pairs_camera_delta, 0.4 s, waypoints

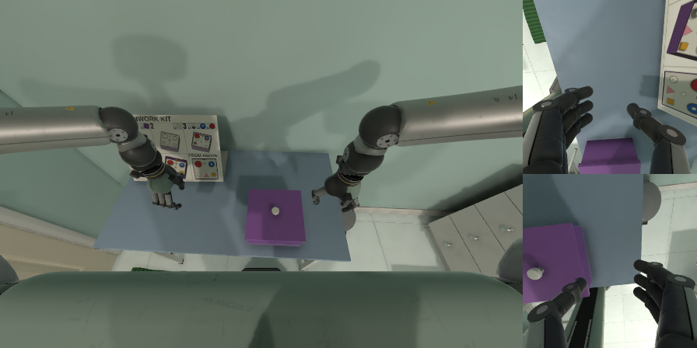R 225 91 582, 2 56 83, 100 5 -5, 70, tips 0 -44 145, 23 43 146, 0 44 147, -23 43 146. L -300 74 634, 1 56 83, 21 -81 55, 49, tips 0 34 145, 23 -33 146, 0 -33 147, -23 -33 147. Base. Head 0 56. Camera 1505, 0 -56 -83

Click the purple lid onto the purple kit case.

R: position x=+19 y=+0 z=+0 rotation rx=-0.1 ry=+0.3 rz=-0.2 grip=+1 thumb thumb_x=+0 thumb_y=+0 thumb_z=+0 index index_x=+0 index_y=+0 index_z=+0 middle middle_x=+0 middle_y=+0 middle_z=+0 ring ring_x=+0 ring_y=+0 ring_z=+0 | L: position x=+0 y=+0 z=+0 grip=+1 thumb thumb_x=+0 thumb_y=+0 thumb_z=+0 index index_x=+0 index_y=+0 index_z=+0 middle middle_x=+0 middle_y=+0 middle_z=+0 ring ring_x=+0 ring_y=+1 ring_z=+0 | base forward=+0 left=+0 turn_left=+0.0
